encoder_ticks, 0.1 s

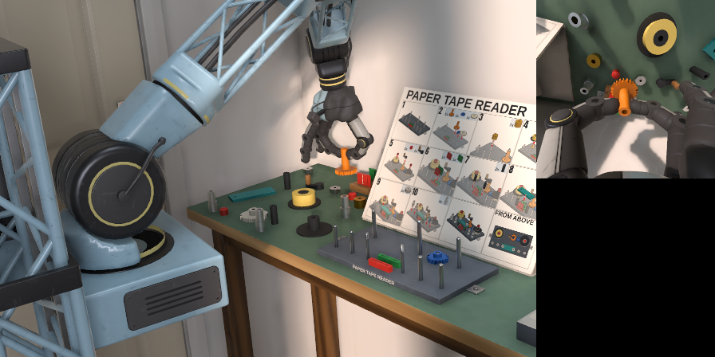R joints 1 52 51 91 -53 52 -41, 723 396 98, 14 6 -99, -32 95 1, 12, tips 0 -20 157, 30 96 175, 0 15 159, -30 97 176. Torso joints 460. Base. Camera -196 -1006 621, 43 85 -32, 87 -48 -9
2060,2642,2624,3088,1449,2643,1579,12,0,-20,157,30,96,175,0,15,159,-30,97,176,460,0,0,2048

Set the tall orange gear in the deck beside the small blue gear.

2127,2593,2640,3163,1470,2625,1582,0,0,-16,155,30,94,176,0,8,156,-30,97,176,458,0,0,2048
